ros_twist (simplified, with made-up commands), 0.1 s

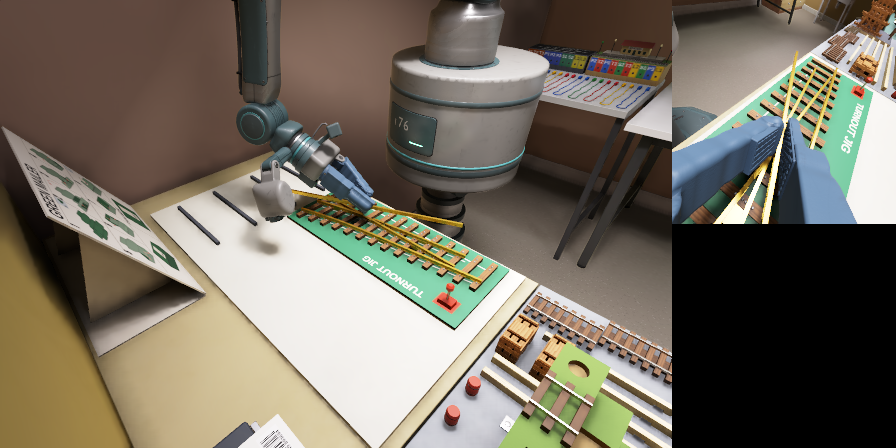R 382 124 741, -46 71 -54, 83 56 2, 3. Base. Camera 744 575 1126, -43 -67 -60, -83 56 -2

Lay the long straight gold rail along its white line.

twist: {linear: {x: -0.078, y: 0.092, z: -0.001}, angular: {x: 0.03, y: -0.02, z: -0.66}}
gripper: {position: 0.000}
cmd_vel: {linear: {x: 0.000, y: 0.000}, angular: {z: 0.00}}
